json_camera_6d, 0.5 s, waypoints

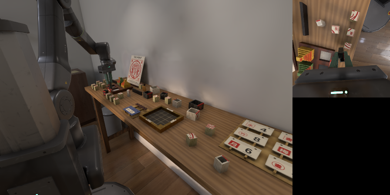R -261 -111 967, 6 91 40, -59 36 -73, 17. Base. Camera 396, -6 -91 -41
{"arm": {"position": [-0.261, -0.111, 0.967], "rotation": [0.807, 0.193, -0.558, -0.587, 0.359, -0.725], "gripper": 0.017}, "base": [0.000, 0.000, 0.000]}

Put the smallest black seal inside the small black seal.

{"arm": {"position": [-0.303, -0.123, 1.000], "rotation": [0.881, 0.142, -0.451, -0.469, 0.384, -0.796], "gripper": 0.000}, "base": [0.000, 0.000, 0.000]}
